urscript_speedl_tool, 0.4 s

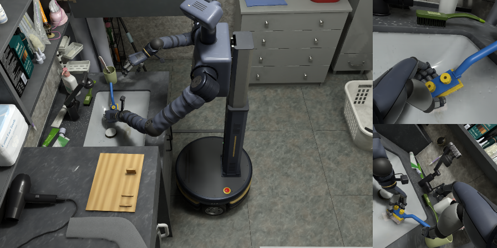R -363 1350 1519, -49 87 -8, -66 -43 -61, 72, tips 15 3 124, 24 90 125, 6 90 125, -10 40 66, -21 39 60. L -494 1593 1439, -3 70 71, 100 1 4, 42, tips 16 -17 124, 21 -74 125, 4 -74 124, -12 -73 122, -27 -70 109. Base. Camera 2323, -3 77 64, 100 3 0

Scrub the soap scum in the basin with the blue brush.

speedl(in_tool([0.000, 0.000, 0.000, 0.00, 0.00, 0.00]), a=5) # right
rq_move(64) # right
set_thumb([0.000, 0.000, 0.000]) # right
set_index([0.000, 0.000, 0.000]) # right
set_middle([0.000, 0.000, 0.000]) # right
set_ring([0.000, 0.000, 0.000]) # right
set_little([0.000, 0.000, 0.000]) # right
speedl(in_tool([0.028, 0.015, 0.019, -0.02, 0.41, 0.05]), a=5) # left
rq_move(184) # left
set_thumb([0.000, 0.000, 0.000]) # left
set_index([0.003, 0.000, 0.000]) # left
set_middle([-0.001, 0.001, 0.002]) # left
set_ring([-0.001, 0.002, -0.003]) # left
set_little([0.000, 0.000, 0.000]) # left
set_base([0.000, 0.000, 0.000])
